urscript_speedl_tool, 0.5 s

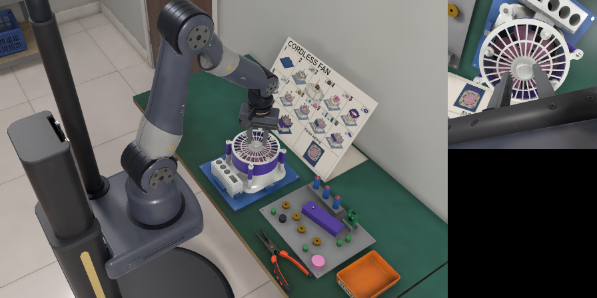R 107 990 1001, 0 100 0, -98 0 21, 34. Base. Camera 1128, 0 72 70, 100 -1 0

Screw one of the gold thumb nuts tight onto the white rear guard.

speedl(in_tool([0.122, -0.111, -0.007, -0.01, 0.00, -1.21]), a=5)
rq_move(175)
set_base([0.000, 0.000, 0.000])
